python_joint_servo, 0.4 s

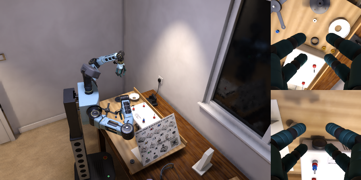R joints 88 48 -78 135 97 -99 -22, 320 -126 313, 0 -2 -100, -32 95 -2, 27, tips 19 -22 131, 19 22 131, -19 22 131, -19 -22 131. L joints 120 78 -91 106 -75 115 72, 392 377 444, 0 0 -100, 76 65 0, 28, tips 19 22 131, 19 -22 131, -19 -22 131, -19 22 131. Torso joints 758. Base. Camera 44 -1397 1607, 22 77 -60, 97 -26 3
right.servo_j([1.543, 0.840, -1.361, 2.354, 1.690, -1.735, -0.376])
right.gripper.move(0.027)
right.move_thumb(0.019, -0.022, 0.131)
right.move_index(0.019, 0.022, 0.131)
right.move_middle(-0.019, 0.022, 0.131)
right.move_ring(-0.019, -0.022, 0.131)
left.servo_j([2.100, 1.357, -1.590, 1.859, -1.304, 2.007, 1.263])
left.gripper.move(0.028)
left.move_thumb(0.019, 0.022, 0.131)
left.move_index(0.019, -0.022, 0.131)
left.move_middle(-0.019, -0.022, 0.131)
left.move_ring(-0.019, 0.022, 0.131)
torso.move(0.758)
base.move(0.000, 0.000, 0.000)

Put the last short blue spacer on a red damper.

right.servo_j([1.495, 0.335, -1.511, 2.095, 1.523, -1.635, -0.045])
right.gripper.move(0.028)
right.move_index(0.019, 0.021, 0.131)
left.servo_j([2.100, 1.359, -1.590, 1.860, -1.302, 2.007, 1.262])
left.move_index(0.019, -0.023, 0.132)
left.move_middle(-0.019, -0.021, 0.131)
